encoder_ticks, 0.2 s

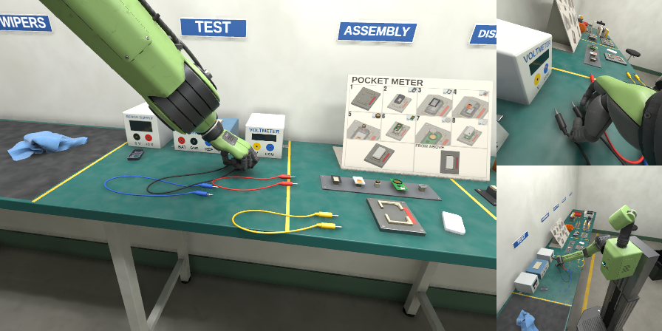R joints -4 40 76 -84 135, 336 -579 8, 24 -21 -95, -64 -77 1, 17, tips 17 24 106, 17 69 108, 6 44 74, -10 40 66. Torso joints 799. Base. Camera -341 -323 367, 83 -34 -44, -37 -93 3
2006,2499,2913,1089,3579,17,17,24,106,17,69,108,6,44,74,-10,40,66,799,0,0,2048

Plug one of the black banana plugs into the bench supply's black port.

2016,2493,2885,1108,3564,17,17,24,106,17,69,108,6,44,75,-10,40,67,799,0,0,2048
